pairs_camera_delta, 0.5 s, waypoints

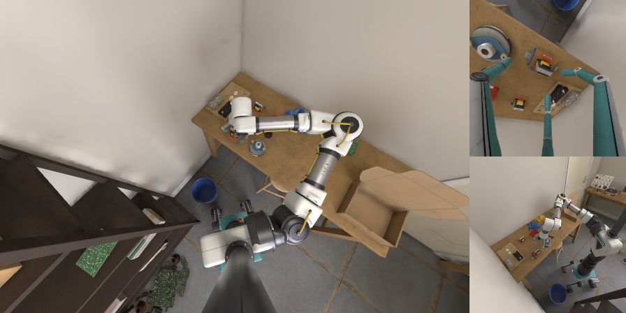R -4 -166 898, -10 7 99, -78 -63 -4, 100, tips 0 -89 199, 34 20 199, -34 20 199. Base. Head -14 69. Camera 964, 0 -36 -93

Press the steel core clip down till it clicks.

done
